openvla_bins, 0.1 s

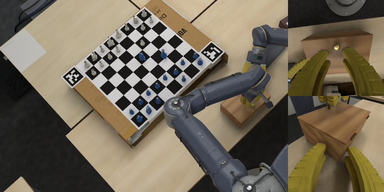R 503 -54 2003, -22 97 7, -95 -23 23, 48. L 475 21 1888, 13 38 91, -73 66 -17, 31. Camera 2653, -13 -38 -92

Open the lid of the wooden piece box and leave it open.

128 128 128 128 128 128 107 128 130 129 129 128 129 70
